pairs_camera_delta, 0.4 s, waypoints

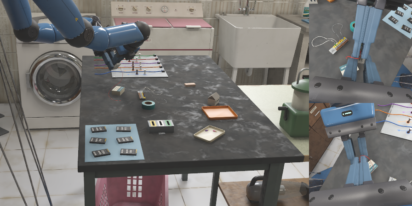R -162 -185 1738, -49 41 77, 76 -22 60, 4. L -177 -161 1757, 44 86 -24, -76 22 -60, 19. Base. Camera 1531, 4 -92 -39

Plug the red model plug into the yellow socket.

R: position x=+2 y=+5 z=+0 rotation rx=-0.1 ry=+0.3 rz=+0.3 grip=-4 | L: position x=-1 y=-3 z=+1 rotation rx=-0.2 ry=+0.1 rz=-0.3 grip=-19
